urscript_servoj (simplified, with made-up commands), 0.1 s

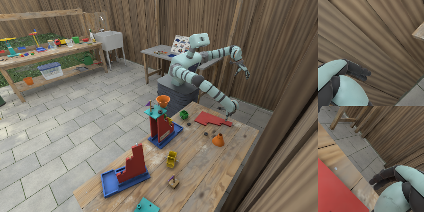R joints 110 46 -125 53 -26 72 57, 644 -186 66, 0 0 -100, -11 99 0, 71, tips 13 -3 104, 18 81 105, 3 80 106. L joints 107 71 -66 116 104 -101 102, 559 160 274, 0 0 -100, -100 0 0, 81, tips 13 10 103, 18 -89 104, 3 -90 105. Torso joints 125. Base. Camera 900 -1219 867, -57 57 -59, 72 70 -3
right: servoj([1.9151, 0.8041, -2.1783, 0.9308, -0.4577, 1.2592, 1.0023])
right: rq_move(31)
right: set_thumb([0.013, -0.003, 0.104])
right: set_index([0.018, 0.081, 0.105])
right: set_middle([0.003, 0.080, 0.106])
left: servoj([1.8666, 1.2472, -1.1514, 2.0305, 1.8128, -1.7587, 1.7795])
left: rq_move(0)
left: set_thumb([0.013, 0.010, 0.103])
left: set_index([0.018, -0.089, 0.104])
left: set_middle([0.003, -0.090, 0.105])
set_torso([0.125])
set_base([0.000, 0.000, 0.0000])

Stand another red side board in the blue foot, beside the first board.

right: servoj([1.8968, 0.7945, -2.1734, 0.9177, -0.4556, 1.2530, 0.9964])
right: rq_move(29)
right: set_middle([0.003, 0.081, 0.106])
left: servoj([1.8665, 1.2466, -1.1515, 2.0296, 1.8124, -1.7585, 1.7789])
set_base([0.000, 0.000, 0.0001])
